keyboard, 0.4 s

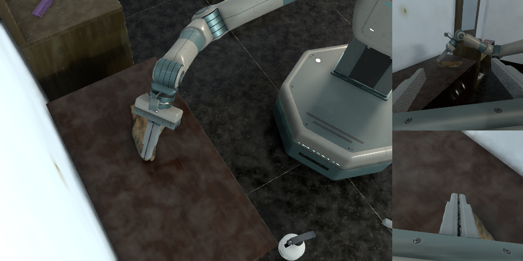R -132 1083 494, -27 78 -56, -90 0 43, 2. L 472 857 290, -85 7 52, 50 -21 84, 128. Camera 1664, 1 88 47, 100 -1 0

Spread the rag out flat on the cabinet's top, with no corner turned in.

R> f30 s43 z2
